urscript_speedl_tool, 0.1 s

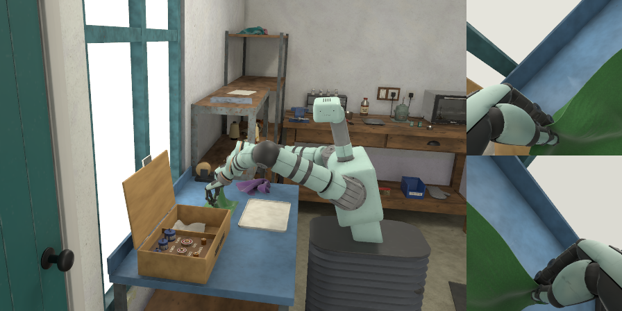R -36 670 1774, 4 100 7, -99 2 17, 0, tips 10 35 105, 18 40 105, 3 40 106. L -64 677 1590, 4 100 6, 99 -3 -17, 0, tips 11 -34 106, 19 -43 106, 2 -41 106. Base. Camera 758, 1 28 96, 100 -3 0

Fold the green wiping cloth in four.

speedl(in_tool([0.006, 0.083, 0.067, 0.18, 0.01, -0.01]), a=5) # right
rq_move(255) # right
set_thumb([0.000, 0.000, 0.000]) # right
set_index([0.000, 0.000, 0.000]) # right
set_middle([0.000, 0.000, 0.000]) # right
speedl(in_tool([-0.004, -0.078, 0.055, -0.22, 0.03, -0.01]), a=5) # left
rq_move(255) # left
set_thumb([0.000, 0.000, 0.000]) # left
set_index([0.000, 0.000, 0.000]) # left
set_middle([0.000, 0.000, 0.000]) # left
set_base([0.000, 0.000, 0.00])
